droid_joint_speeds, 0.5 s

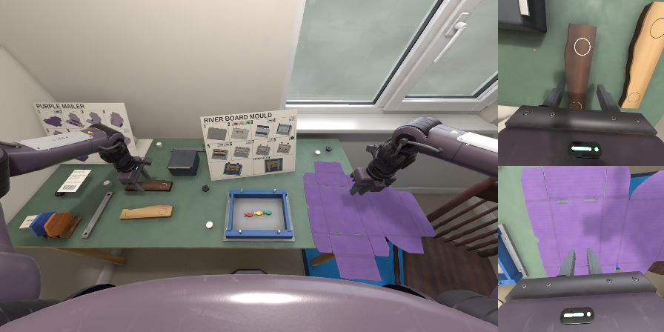R joints 110 71 -128 100 -70 3 -62, 438 -408 134, 0 0 -100, -1 -100 0, 22. L joints 93 51 -132 62 -54 19 -163, 527 473 51, 1 0 -100, -100 -1 -1, 62. Torso joints 745. Base. Head 0 52. Camera 131 0 688, 61 0 -79, 0 -100 0

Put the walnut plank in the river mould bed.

[0.00, 0.00, 0.00, 0.00, 0.00, 0.00, 0.00, 0.80, 0.00, 0.00, 0.00, 0.00, 0.00, 0.00, 0.00, 0.44, 0.000, 0.000, 0.000, 0.000, 0.00, 0.00]
